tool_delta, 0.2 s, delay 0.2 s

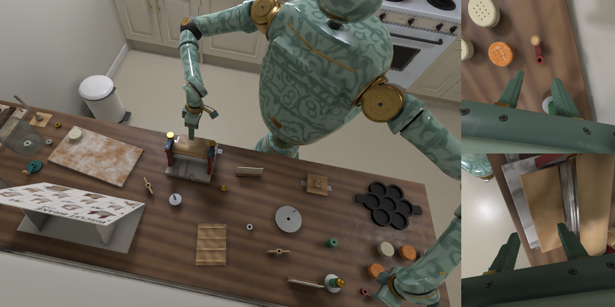R -87 896 596, -6 98 -21, -19 -21 -96, 59. L 549 887 12, 12 99 -4, -68 6 -73, 44. Base. Camera 1014, 7 87 48, 100 -8 0

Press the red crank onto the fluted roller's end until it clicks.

R500500500 L498506534499501455500 B500500500
